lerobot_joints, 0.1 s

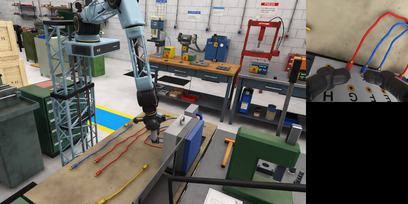R joints 34 68 3 95 -139 -26 5, 659 -257 131, 14 32 -94, -27 93 27, 20, tips 0 -23 158, 30 123 158, 0 21 160, -30 124 157. Torso joints 877. Base. Camera 925 -1160 746, -29 87 -40, 94 34 5
{"j1.pos": 34.1, "j2.pos": 67.6, "j3.pos": 3.3, "j4.pos": 95.0, "j5.pos": -139.3, "j6.pos": -26.4, "j7.pos": 4.9, "grip.pos": 13, "thumb_x.pos": 0.0, "thumb_y.pos": -23.0, "thumb_z.pos": 157.9, "index_x.pos": 30.3, "index_y.pos": 123.3, "index_z.pos": 158.3, "middle_x.pos": 0.0, "middle_y.pos": 20.7, "middle_z.pos": 160.1, "ring_x.pos": -30.3, "ring_y.pos": 124.4, "ring_z.pos": 157.0, "t1.pos": 876.8, "forward.pos": 0.0, "left.pos": 0.0, "turn_left.pos": 0.0}

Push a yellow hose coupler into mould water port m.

{"j1.pos": 34.3, "j2.pos": 67.4, "j3.pos": 1.4, "j4.pos": 93.1, "j5.pos": -142.4, "j6.pos": -30.0, "j7.pos": -1.6, "grip.pos": 14, "thumb_x.pos": 0.0, "thumb_y.pos": -23.5, "thumb_z.pos": 157.9, "index_x.pos": 30.3, "index_y.pos": 125.1, "index_z.pos": 157.0, "middle_x.pos": 0.0, "middle_y.pos": 20.5, "middle_z.pos": 159.9, "ring_x.pos": -30.3, "ring_y.pos": 123.8, "ring_z.pos": 157.0, "t1.pos": 876.4, "forward.pos": 0.2, "left.pos": 0.0, "turn_left.pos": 0.0}
